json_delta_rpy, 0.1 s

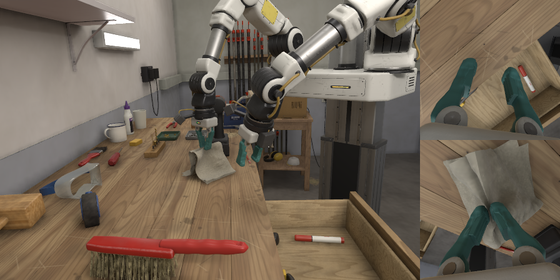R 467 -191 978, 1 0 -100, 7 -100 1, 2. L 520 38 999, -6 -37 -93, -99 13 1, 32. Camera 1056 519 1238, -63 -73 -25, -75 66 -5

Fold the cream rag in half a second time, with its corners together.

{"right": {"position": {"x": -1.0, "y": 12.8, "z": 13.2}, "rotation": {"roll": 0.3, "pitch": 0.1, "yaw": 0.0}, "grip": 0.00}}
